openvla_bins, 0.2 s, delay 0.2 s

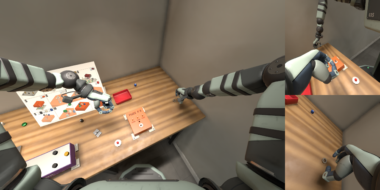R 232 25 716, -7 63 77, -15 -77 62, 20, tips 13 16 90, 14 62 92, 5 36 62, -8 34 56. L -156 83 486, 17 92 37, -95 24 -17, 0, tips 14 -33 90, 16 -43 91, 5 -36 57, -8 -35 51. Base. Head 0 52. Camera 645, 0 -62 -79

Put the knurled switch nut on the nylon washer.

129 127 133 129 133 129 65 128 128 128 128 128 128 128 128 128 128 128 128 109 127 123 114 121 105 0 128 128 128 128 128 128 128 128 128 128 128 128 128 128 128 128 128
